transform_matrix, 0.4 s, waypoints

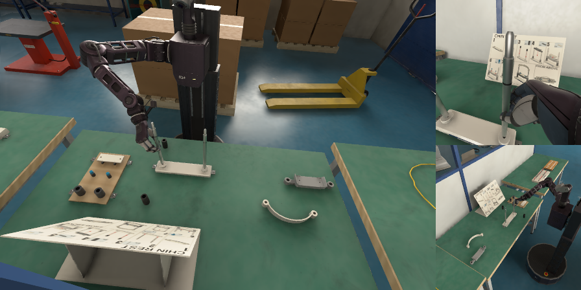R 549 -12 143, 0 60 -80, 100 1 1, 8, tips 12 32 105, 19 53 105, 3 52 104, -8 34 55, -18 33 50. Base. Camera 1042 284 741, -68 -7 -73, -16 98 6
matrix: -0.016 1.000 0.004 0.549 0.797 0.010 0.604 -0.012 0.603 0.013 -0.797 0.143; gripper: 0.008; thumb: 0.012 0.032 0.105; index: 0.019 0.053 0.105; middle: 0.003 0.052 0.104; ring: -0.008 0.034 0.055; little: -0.018 0.033 0.050
base: 0.000 0.000 0.000

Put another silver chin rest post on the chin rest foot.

matrix: -0.016 1.000 0.004 0.549 0.797 0.010 0.604 -0.013 0.604 0.013 -0.797 0.135; gripper: 0.000; thumb: 0.012 0.042 0.102; index: 0.018 0.049 0.104; middle: 0.004 0.048 0.102
